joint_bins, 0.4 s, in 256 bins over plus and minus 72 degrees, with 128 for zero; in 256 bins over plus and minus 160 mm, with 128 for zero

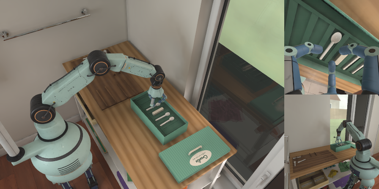R joints 101 55 69 8 59 70, -143 -622 111, 0 2 -100, -100 -9 0, 40, tips 0 -30 133, 23 14 132, -23 14 133. Torso joints 281. Base. Camera -956 -32 1274, 58 -35 -73, -52 -85 0

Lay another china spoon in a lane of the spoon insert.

119 118 141 129 124 76 79 128 129 128 128 128 128 128 128 128 128 128 128 128
